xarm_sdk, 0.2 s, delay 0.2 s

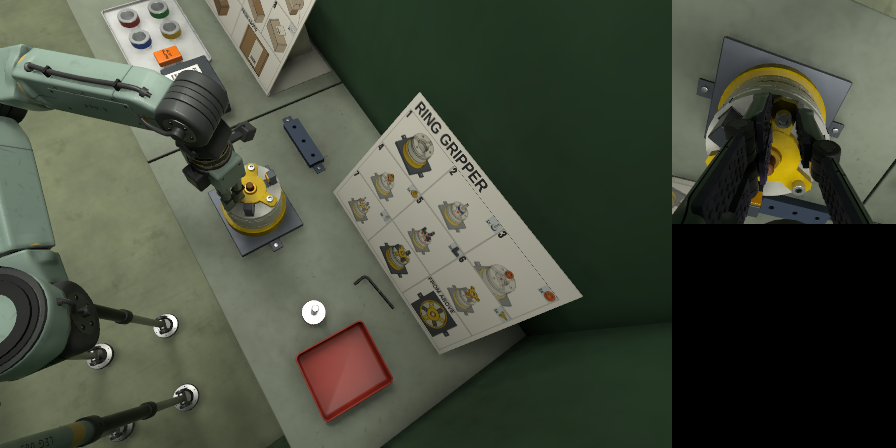R 537 130 130, 0 0 -100, -43 90 0, 19. Base. Camera 537 -190 760, 24 27 -93, 90 -42 11
arm.set_servo_cartesian([536.5, 130.4, 130.3, -179.9, 0.0, -154.6])
arm.set_gripper_position(133)
base.move(0.0, 0.0, 0.0)

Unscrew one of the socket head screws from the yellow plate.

arm.set_servo_cartesian([536.5, 130.4, 130.2, -179.9, 0.0, -154.6])
arm.set_gripper_position(0)
base.move(-0.1, 0.1, 0.0)
